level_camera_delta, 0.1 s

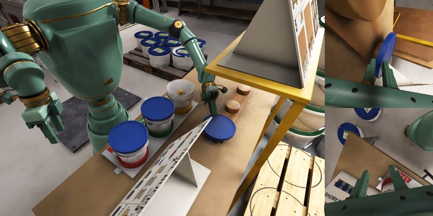R -349 415 342, 2 99 -13, -15 13 98, 46. L 216 569 559, 5 41 -91, 2 -91 -41, 16. Base. Camera 1432, -3 68 73, 100 4 0

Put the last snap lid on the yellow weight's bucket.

R500500500 L500480500492500500484 B500500500
